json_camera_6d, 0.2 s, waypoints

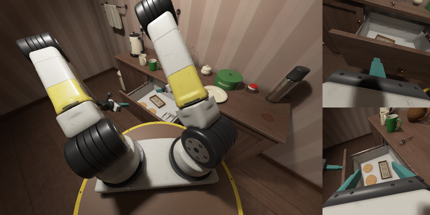R 18 -149 838, -50 -5 87, 78 -47 42, 107. L -281 -20 916, 51 -3 86, 76 49 -43, 0. Camera 1400, 0 -67 -75
{"right": {"position": [0.018, -0.149, 0.838], "rotation": [-0.386, -0.881, -0.274, 0.777, -0.470, 0.418], "gripper": 0.107}, "left": {"position": [-0.281, -0.020, 0.916], "rotation": [0.406, -0.871, -0.277, 0.756, 0.490, -0.434], "gripper": 0.000}}

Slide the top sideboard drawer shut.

{"right": {"position": [0.018, -0.149, 0.838], "rotation": [-0.386, -0.881, -0.272, 0.778, -0.470, 0.417], "gripper": 0.107}, "left": {"position": [-0.265, -0.033, 0.927], "rotation": [0.401, -0.872, -0.279, 0.753, 0.488, -0.441], "gripper": 0.000}}
